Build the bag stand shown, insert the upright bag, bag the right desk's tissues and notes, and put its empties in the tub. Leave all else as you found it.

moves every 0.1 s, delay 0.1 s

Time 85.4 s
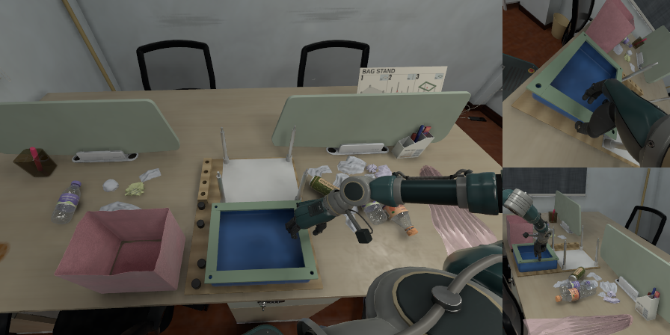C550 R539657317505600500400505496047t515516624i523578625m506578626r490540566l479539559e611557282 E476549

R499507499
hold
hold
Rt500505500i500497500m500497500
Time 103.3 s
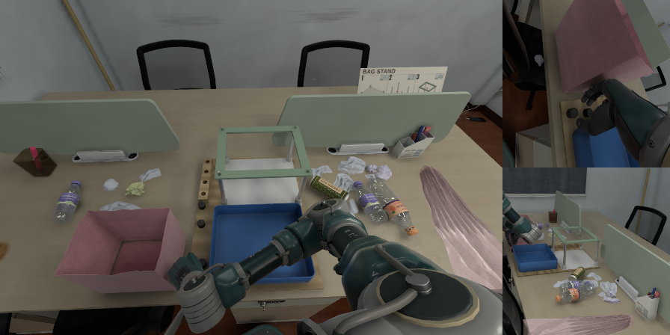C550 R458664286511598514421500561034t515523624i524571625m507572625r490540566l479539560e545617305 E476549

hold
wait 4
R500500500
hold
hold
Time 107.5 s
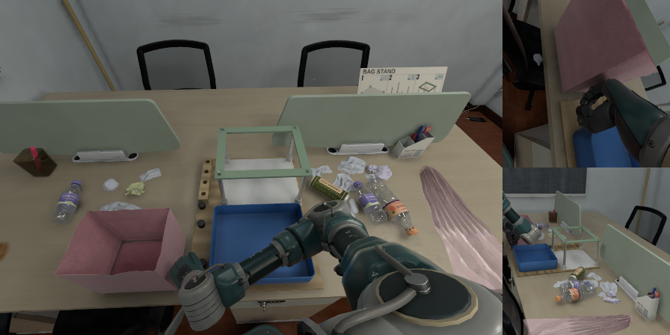C550 R458665287511598514421500561020t515529624i524564626m507564626r490541560l478540554e546617305 E476549

R511463523500498500500e516476520
R517461532500497499500t501506499l500501499e526469521
R520462537500496499500e532464520
R521463541500496500500e538461516
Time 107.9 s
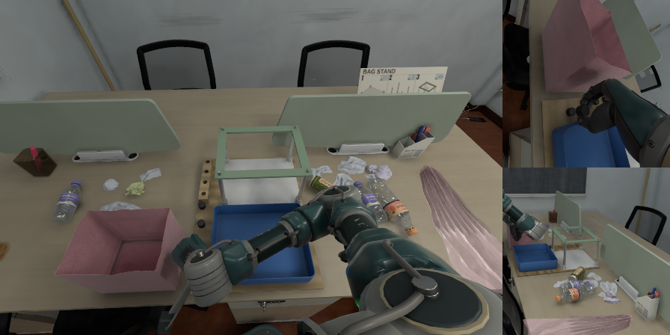C550 R462651296510598514420500560020t515529624i524564626m507564626r490542559l478540554e551609312 E476549

R521465542500496500500e539460512
R523466542500496500500e540459507
R524468542500496500500e541459502
R527471543500496500500
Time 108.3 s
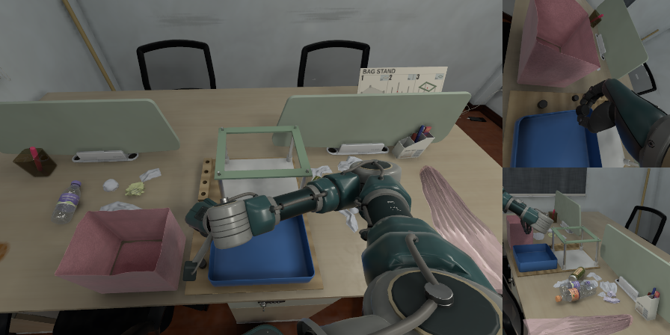C550 R471637313510598515416500555019t516530624i524564626m507564626r490542559l478541553e566593317 E476549

R530474543500496500500
R532478544500496500500
R534481544501496500500
R536485544501496500500
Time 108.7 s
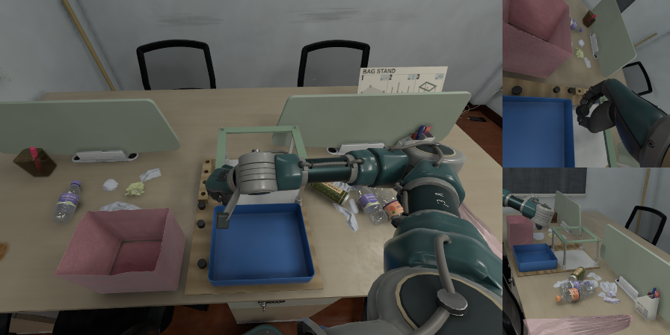C550 R483626331509599515413500550019t516530624i524564626m507564626r490542559l478541553e583578314 E476549

R537487543500496500500
R538490543500497500500
R538492544500497500500
R538494545500496499500
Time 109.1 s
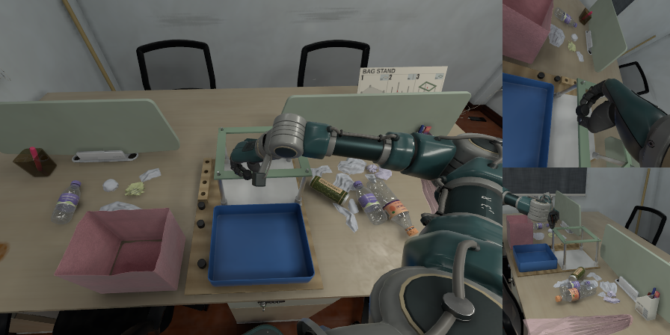C550 R498621349508599515411500545019t516530624i524564626m507564626r490542559l478541553e594569306 E476549

R537495545501496499500t499505499i499497499
R535495546501496500500
R534496546501497500500e499495502
R534497547500497500500
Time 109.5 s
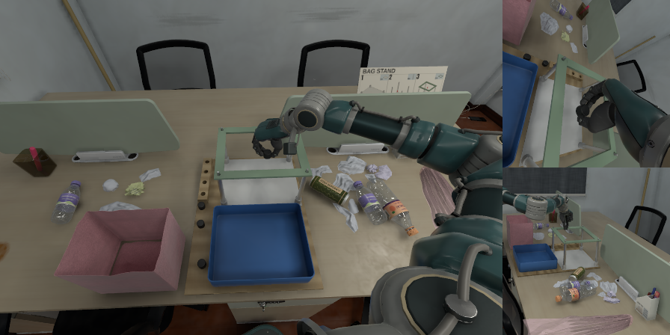C550 R513619368507599516408500540020t515529624i524564625m507564626r490542559l478541553e597566303 E476549

R534497548500497499500
R533498548500496499500
R531499548501496499500
R529500546501497500500
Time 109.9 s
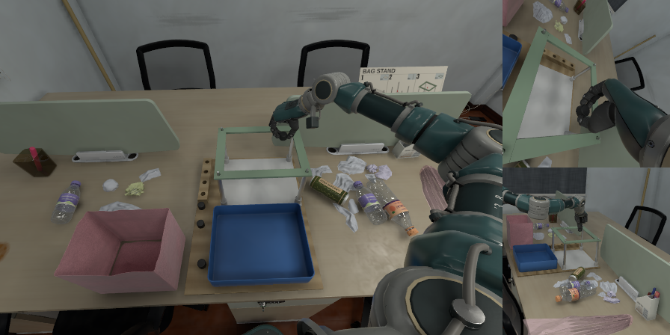C550 R527618388506599515407500536020t515529624i524564625m507564626r490542559l478541553e593566307 E476549

R527500543501498500500
R523500536501498499500
R518500528501498499500
R512499519
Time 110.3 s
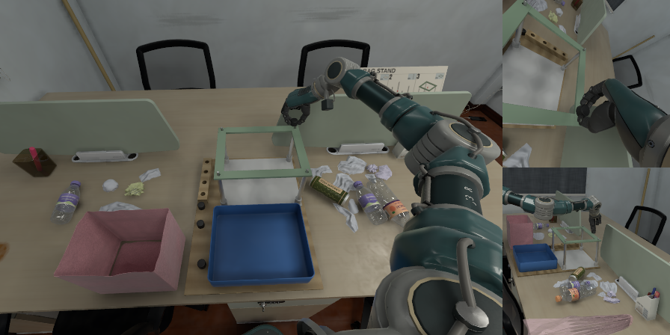C550 R538618405505599516405500532020t515529624i524564625m507564626r490542559l478541553e583569315 E476549

R507499511t501505499m499496499
R503499504
hold
hold
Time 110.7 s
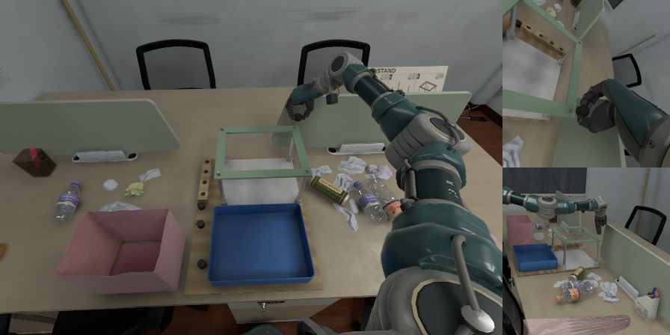C550 R541618412505599516405500531019t515529624i524564625m506563626r490542559l478541553e577569319 E476549

hold
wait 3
R500498497
hold
hold
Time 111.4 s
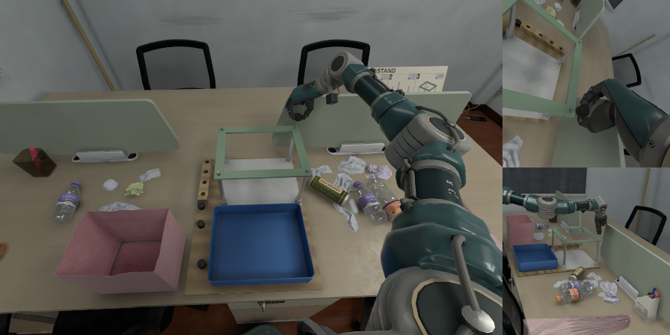C550 R541618412506598517405500531019t515529624i524564625m506563626r490542559l478541553e577569319 E476549

hold
R498503497500499502500
R498507497500499503500
R498510497501500504500
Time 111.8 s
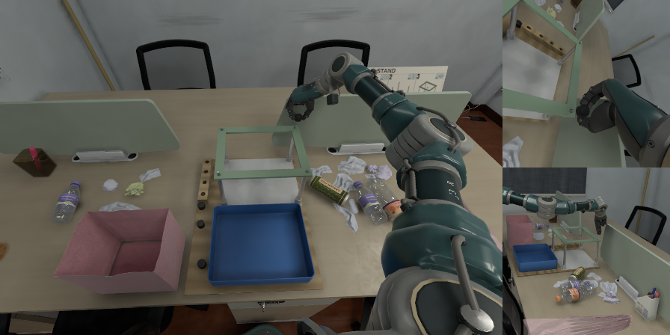C550 R541619411504599517405499531019t515529624i524564625m506563626r490542559l478541553e578569318 E476549

R498510498501501504500
R498509497501500504500
R498508497501500503500
R499506498501500502500
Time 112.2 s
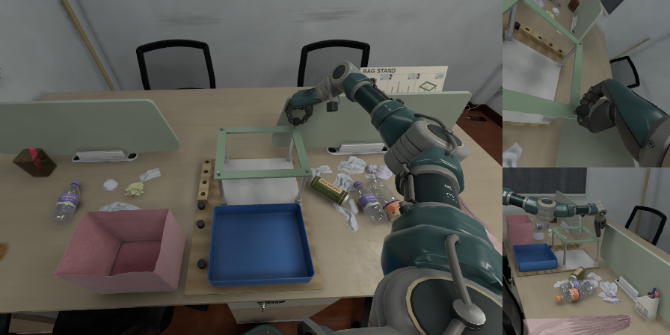C550 R540623411499598518405493531019t515529624i524564625m506563626r490542559l478541553e578572318 E476549

R500505498
R499504498
R499503498
R499503498
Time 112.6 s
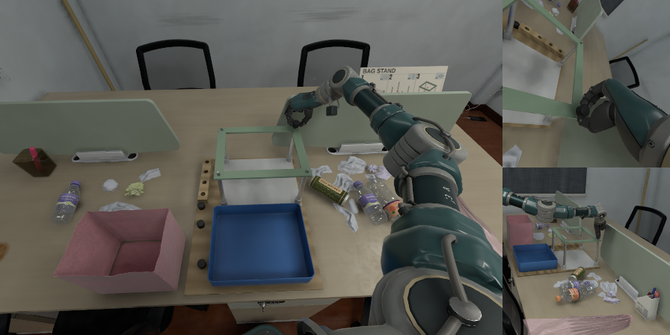C550 R540626411497598518405492531019t515529624i524564625m506563626r490542559l478541553e578574317 E476549

R499504498
hold
hold
hold
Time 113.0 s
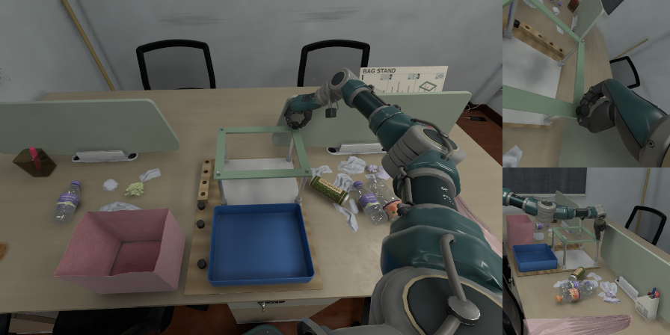C550 R540627411498598518405492531019t515529624i524564625m506563626r490542559l478541553e578575317 E476549

Rt499504499i500498499m500498499
Rt500501500i500499500m500499500
Rt500499500i500501500m500501500
Rt500499500i500502500m500501500
Rt500498500i500502500m500502500
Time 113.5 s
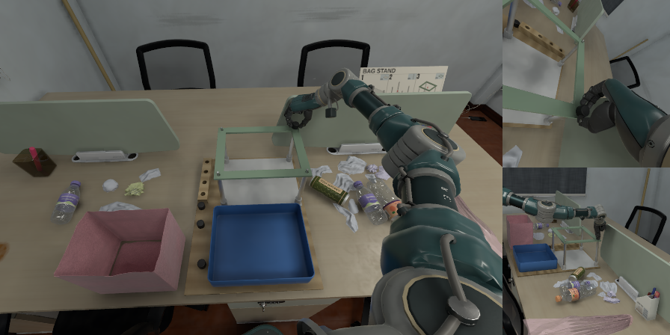C550 R540627411498598518405492531021t515528625i524564625m506564626r490542559l478541553e578575317 E476549

Rt500498500i500503500m500503500
Rt500495500i500505500m500506500r500500501l500500501
Rt500496500r500498503l501498503
Rr500499505
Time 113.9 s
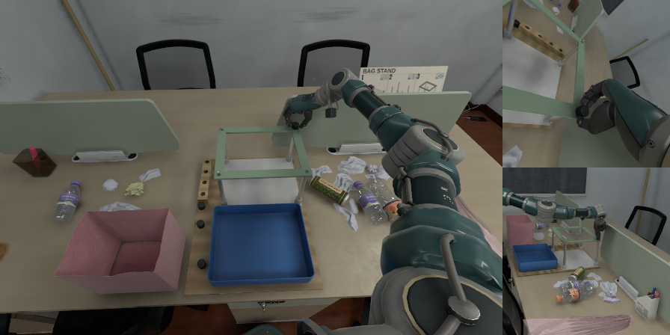C550 R540627411498598518405492531029t515524625i524569625m506569626r490542560l478541554e578575317 E476549

Rr500499505l500499504
R500498498r500500502
R500491498r500500502l500500502
R499484498t500504500i500498500m501496500l501500502
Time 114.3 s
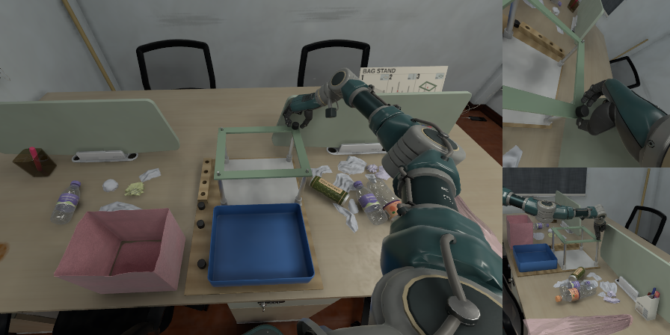C550 R540627411498598518405492531033t515523625i524570625m506571626r490540565l478539558e578574317 E476549

R498484498499500498500t500506499i500495500m501494499e497490504
R498489498497499496500m500494499
R497494498496499495500t500505500i500495500m500494500
R497497498497499495500i500495500m500495500
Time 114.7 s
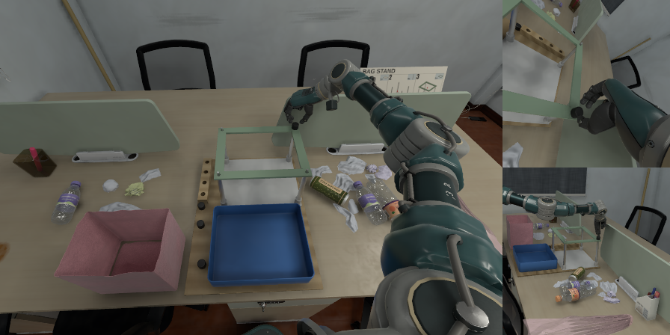C550 R540622411501599516405496530022t515528624i524566625m506565625r490540566l479539560e577571318 E476549

R498498498498500497500i500495500m500495500
Rt500504500i500495500m500495500
R500503497t500505500i500495500m500495500
R500509497t500505500i500495500m500495500
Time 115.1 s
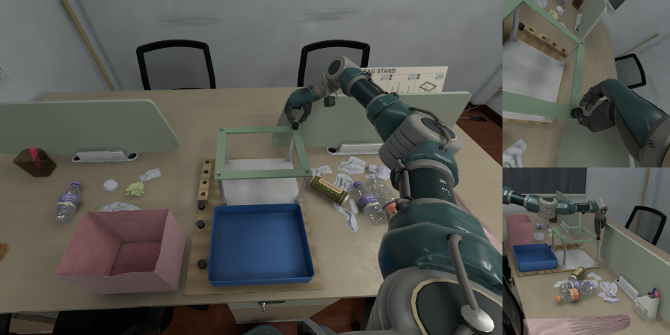C550 R540622411504599513405500530012t515532624i524560625m506558625r490540566l479539560e575570320 E476549

R499512498t500505500i500495500m500495500
R499511498t500505500i500495500m500495500
R499512498t500504500i500495500m500497501
R501515498t500505498i499499499m500501500l500500499
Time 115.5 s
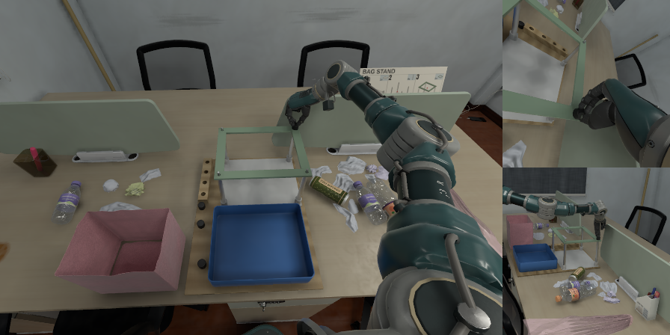C550 R540625412504599514405499530002t514535625i524554626m506550624r490540566l479539560e575572321 E476549

R501515499t501509497i499498499m500501500r500500498l500500498
Ri499498498r500500497l500500497
Rt503507498
Rr500500497l501500497
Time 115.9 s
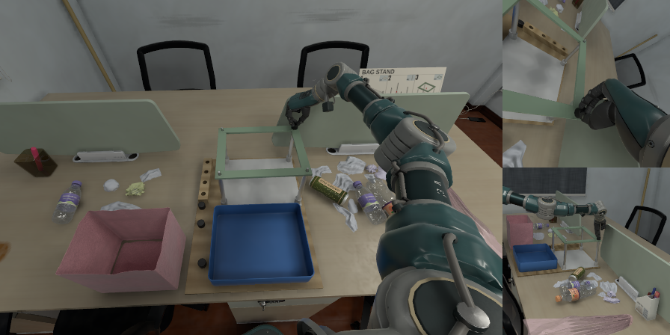C549 R540625412504599514405499530000t512537624i524555625m506550623r490540564l479539558e574572322 E476549

Rt504508498m500501501r500500497
R500509498
R500501498i499496499r500500497l500500498
R499492498
R499483498r500501497l500500498
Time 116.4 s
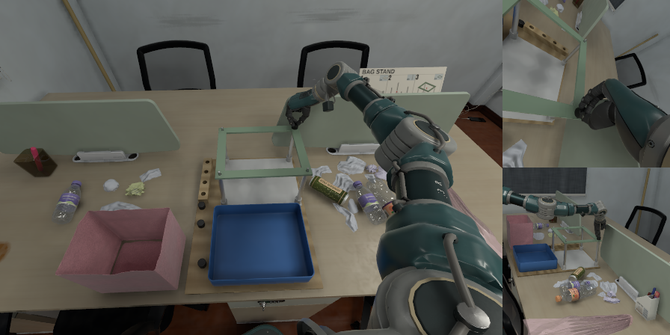C550 R540625412504599514405500530000t512538624i524555625m506550623r491540560l479539555e574572321 E476549

R499478497t502504499i499497499l500501498
R500481496m500499500r499501499l500501499
R499488497t501503499i500498499r499502499
Rm500498499l500501499
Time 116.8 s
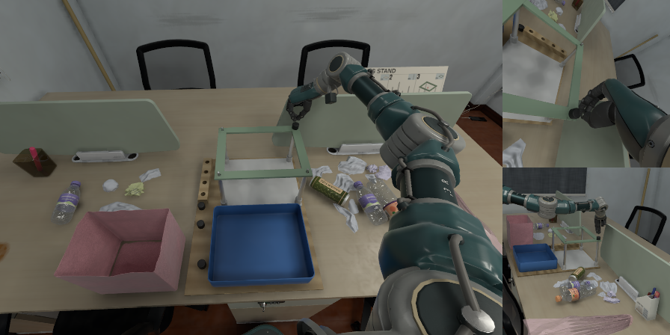C550 R540618411504599513405500530000t515542623i523552625m506552624r490541558l479540552e576569320 E476549

Rt501504498
Rt501504499m500498499r500501499l500501499
hold
R499499496t500500501i499500500m500500501
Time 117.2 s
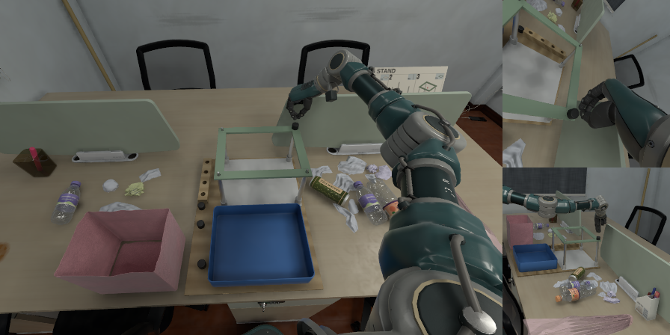C550 R540618411504599513405500530000t515542623i524552624m506551624r490543557l478541551e575569320 E476549

R494500490t500495501i500505501m500505501r500499501l500500501
R487500482501502499500t500487501i501513501m500513501r500498506l501498503
R479500471501503499500t500482501i501518501m500518501r500499506l501498507e525498484
R472500461501504499500t500485500m500515500r500499504
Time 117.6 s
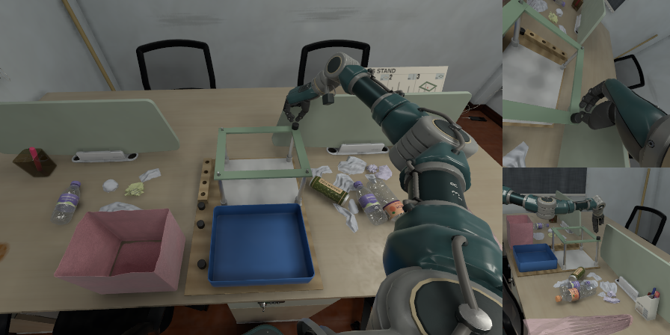C550 R537618406505599514405501532010t515534624i524560625m506560625r490541560l478540553e579570317 E476549

R467501454501505500500t500491500r500500502
R464502452501505500500r500500502l500500502
R463503451501505500500r500500502
R463502451501505500500r500500502
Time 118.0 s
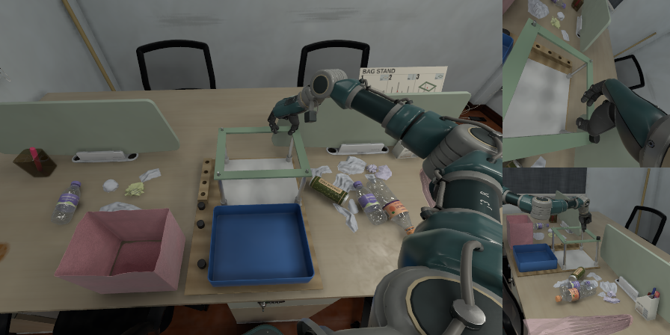C550 R524619389507599515408501538034t515523624i524571626m506571625r490541564l479539559e590568310 E476549

R463502450501505499500
R464502451501505499500r500499501
R464504451501506499500r500499501
R464506451501506500500e497501503
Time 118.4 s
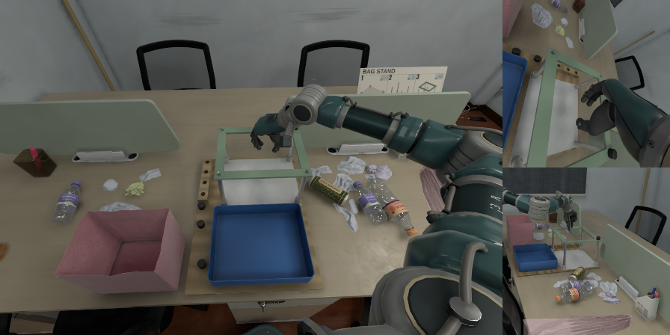C550 R509620370510598516411502545034t515522624i524571626m506571625r490541565l479539559e594567306 E476549

R464508451501506499500
R464508452501507499500
R464512451501508499500
R465514452502509499500
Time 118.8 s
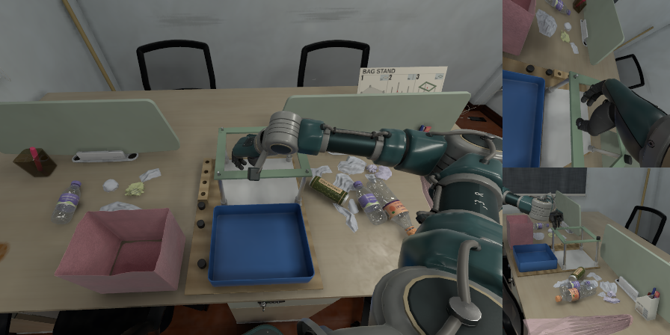C550 R495623351513598517415502553034t515522624i524571626m506571625r490540566l479539559e591569309 E476549

R466517453502509499500
R466519454502510498500
R467522454502510498500
R468525454503511498500e448536513
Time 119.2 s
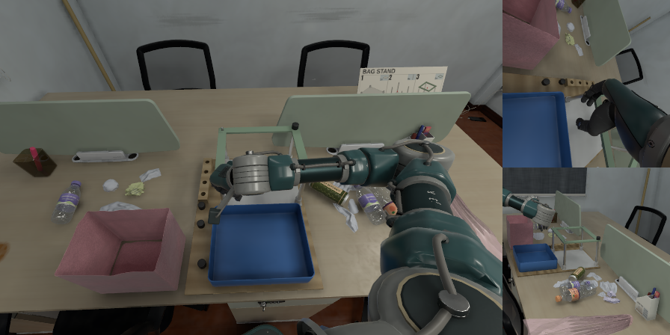C550 R482630333517597518423502564034t515522624i524571626m506571625r490540566l479539559e578580316 E476549

R469528455503511498500
R469529456503512497500
R470530457502512497500
R471531458503512497500
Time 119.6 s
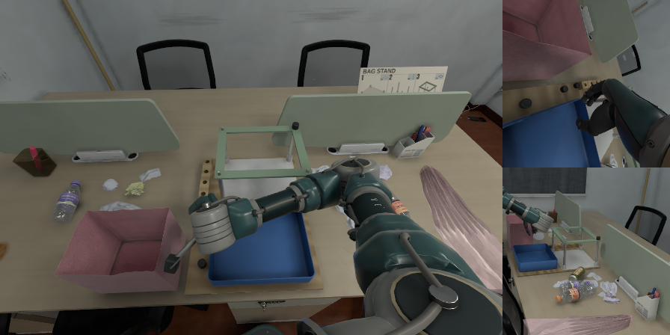C550 R470641315523595519434501575034t515522624i524571626m506571625r490540566l479539559e555596319 E476549

R474533463503510498500e452532482
R479535469502508498500e463526481
R486534480501506499500e478519484
R493531488
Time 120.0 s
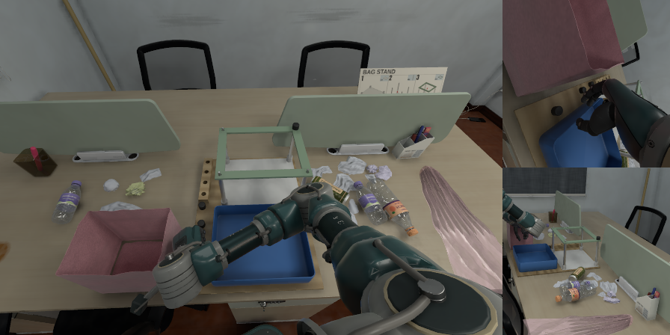C550 R461657301529594518446500584034t515522624i524571626m506571625r490540566l479539559e533612311 E476549

R497523495501501500500
R499515498
R499507499
hold
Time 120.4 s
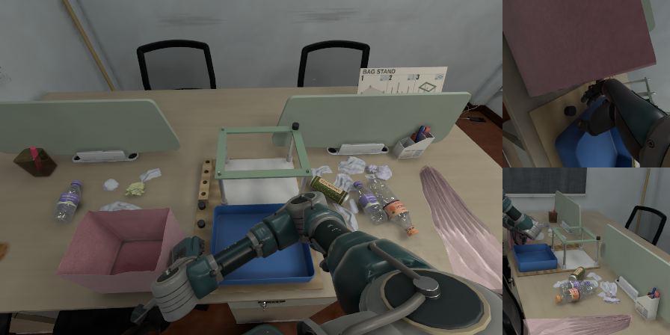C550 R460664300529594519447500585034t515522624i524571626m506571625r490540566l479539559e533615309 E476549

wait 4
R500500499
R500500500
hold
hold
hold
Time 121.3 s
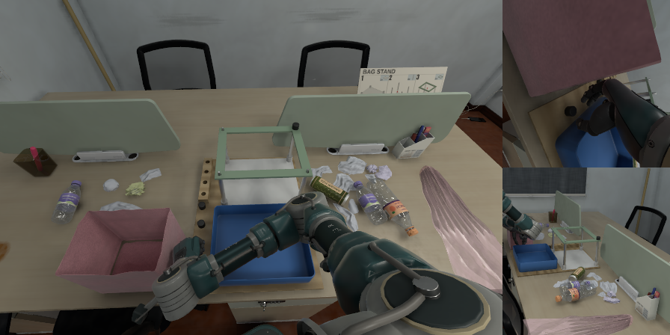C550 R460664300529594519447500585034t515522624i524571626m506571625r490540566l479539559e533615309 E476549

R500509501
R500517503
R500522503
R500520502
R500517500e501502498
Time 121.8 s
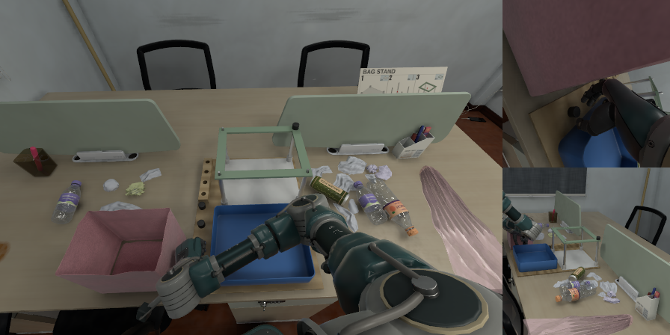C550 R460669301529594519447500585034t515522624i524571626m506571625r490540566l479539559e534616307 E476549

R500513499e500501499
R499508499
hold
R500502498499500500500
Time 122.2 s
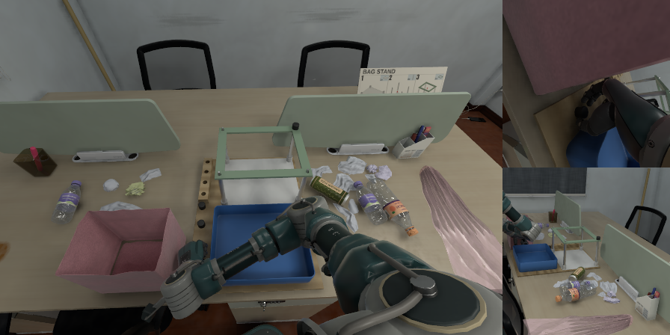C550 R460675302529594519447499585034t515522624i524570625m506571625r490540566l479539559e534617307 E476549

Rt500503500i500498500m500498500
Rt500505500i500496500m500496500
Rm500496500
Rt500504500i500495500m500496500
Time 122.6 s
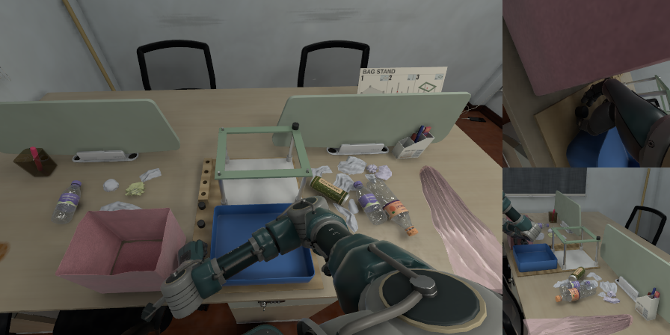C550 R460675302528594518447499585030t515524624i523570625m506570625r490540566l479539559e534617307 E476549

Rt500504500i500495500m500496500
Rt500504500i500494500m500496500
Rt500504500i501493499m500496500
Rt499499500i501492499m500501500
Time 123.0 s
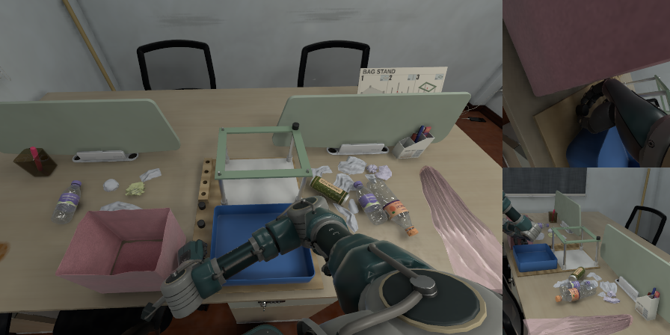C550 R459675302528594519447499585023t516529624i523568626m506565625r490540566l479539559e534617307 E476549

Ri500492499m500501500
hold
Ri500492499
Ri500491499
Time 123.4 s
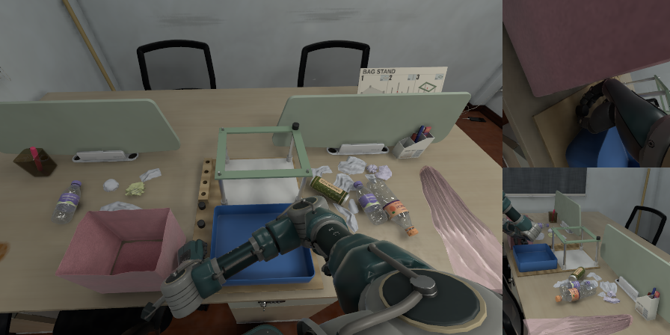C550 R459674302528594519447499585023t515528625i524566626m506566625r490540566l479539559e534617307 E476549

Ri500491499
Ri499490499
Rt501505499i499493498m500498499
Rt501507498i499492497m500497499r500500497l500500498
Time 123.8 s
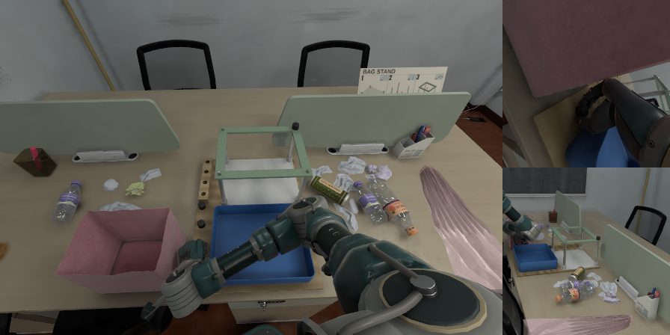C550 R459674302528594519447499585023t515527625i524564627m506566625r490540566l479539559e534616307 E476549

R502503496
R501497497t500506499m500497500r500500497l501500497
R501490497i499492498m500497499r500500497
R500482499i499494498l501501498
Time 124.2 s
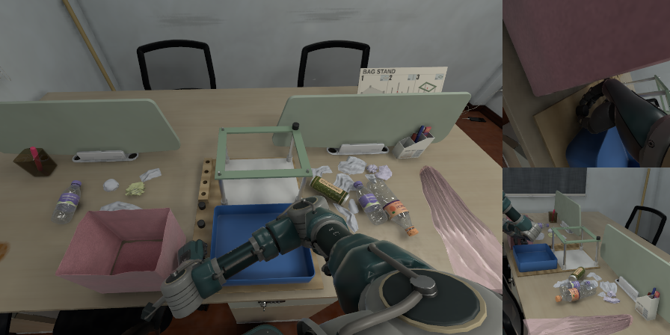C550 R460674302528594518447500585019t515529624i524562626m506564625r490540563l479539557e534617307 E476549

R500480499t501505499i499496499m500499499r500501498l500501498
R499484499
R499490498t502506499m500499500
R499495499
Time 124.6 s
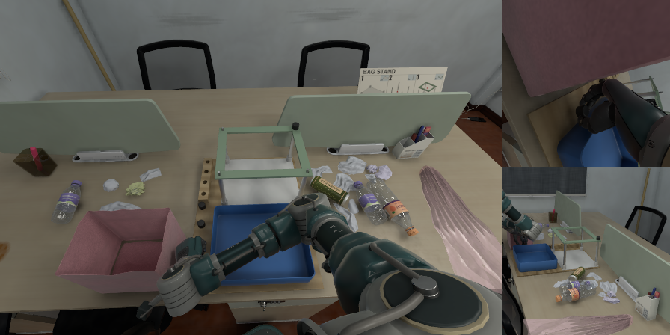C550 R460667302529594518447500585020t514528624i524561626m506564625r490541560l479540555e534615308 E476549

hold
R500500499
hold
hold
hold
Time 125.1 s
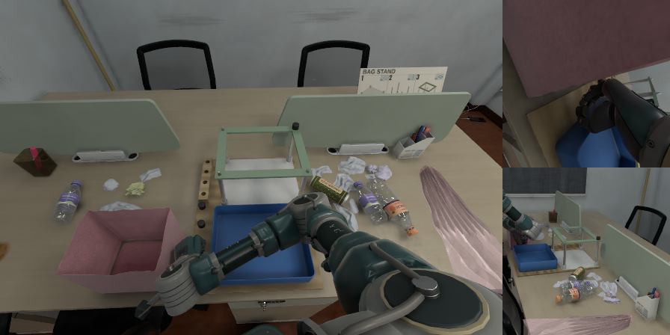C550 R460666302529594518447500585020t515528625i524562626m506564625r490541560l479540554e534615308 E476549

R500491500
R500480503e498492508
R500468511500501500500e499486513
R501461520500502500500e502482516
R503457530500503500500e506478517
